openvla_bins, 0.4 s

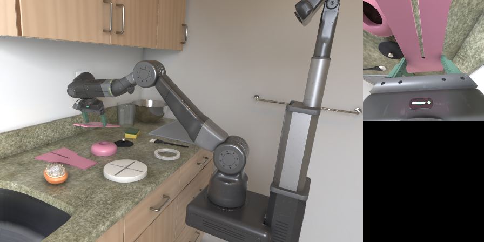R -429 6 1350, 4 81 58, -95 -15 27, 91. Base. Camera 479, 8 -97 -25

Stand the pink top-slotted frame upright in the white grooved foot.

175 116 66 66 117 146 188 128 128 128
